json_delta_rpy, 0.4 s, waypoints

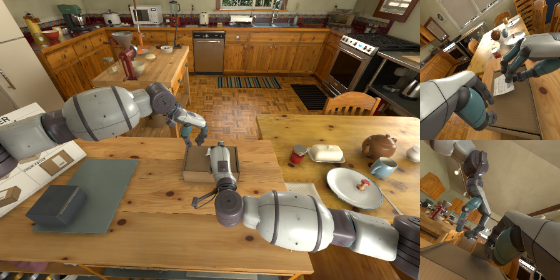R 662 67 134, 80 19 -57, 57 6 82, 0, tips 21 48 152, 29 64 154, 5 66 153. L 712 164 141, 0 7 -100, -60 80 6, 19, tips 22 -38 153, 30 -78 155, 6 -78 155. Base. Head 9 41. Camera 165 13 647, 74 11 -66, 15 -99 0

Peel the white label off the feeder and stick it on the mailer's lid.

{"right": {"position": {"x": -12.4, "y": -2.4, "z": -22.3}, "rotation": {"roll": -2.1, "pitch": -3.6, "yaw": 0.0}, "thumb": {"thumb_x": -0.8, "thumb_y": 8.0, "thumb_z": -2.2}, "index": {"index_x": -0.4, "index_y": -6.6, "index_z": -2.9}, "middle": {"middle_x": 0.3, "middle_y": -2.6, "middle_z": -1.4}}, "left": {"position": {"x": 3.3, "y": -68.4, "z": -18.0}, "rotation": {"roll": 3.2, "pitch": 0.5, "yaw": 0.0}, "thumb": {"thumb_x": 0.1, "thumb_y": 0.1, "thumb_z": 0.0}, "index": {"index_x": 0.0, "index_y": -0.1, "index_z": 0.0}, "middle": {"middle_x": 0.0, "middle_y": -0.2, "middle_z": 0.1}}, "base": {"forward": -0.1, "left": -0.1, "turn_left": 0.0}, "head": {"pan": 0.2, "tilt": 0.0}}
